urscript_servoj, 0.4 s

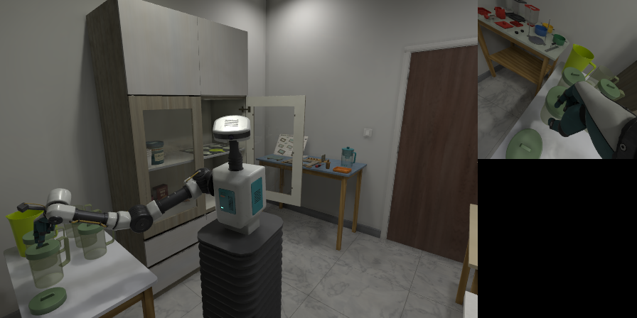R joints 64 26 56 -19 -93 74, 604 -568 1018, 27 -2 -96, -7 -100 0, 13, tips 15 27 124, 16 66 125, 7 44 74, -10 40 65, -22 39 57. Torso joints 298. Base. Camera 886 609 1558, -80 -55 -23, -56 83 -1
servoj([1.1104, 0.4493, 0.9762, -0.3301, -1.6207, 1.2993])
rq_move(220)
set_thumb([0.015, 0.027, 0.124])
set_index([0.016, 0.066, 0.125])
set_middle([0.007, 0.044, 0.074])
set_ring([-0.010, 0.040, 0.065])
set_little([-0.022, 0.039, 0.057])
set_torso([0.298])
set_base([0.000, 0.000, 0.0000])

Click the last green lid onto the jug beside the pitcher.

servoj([1.0969, 0.3008, 0.9141, -0.4626, -1.6345, 1.4532])
set_thumb([0.016, 0.027, 0.124])
set_index([0.015, 0.066, 0.125])
set_ring([-0.010, 0.041, 0.066])
set_little([-0.021, 0.039, 0.059])
set_base([0.000, 0.000, 0.0002])
